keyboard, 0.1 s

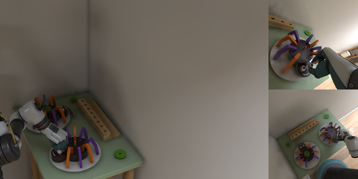R -253 1079 1170, 1 100 0, 99 -1 -17, 6, tips 15 32 124, 16 60 125, 7 45 63, -10 43 56, -22 42 51. Base. Camera 1156, 4 54 84, 100 -7 0

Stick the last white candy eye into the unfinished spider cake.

> i2 l1 x6
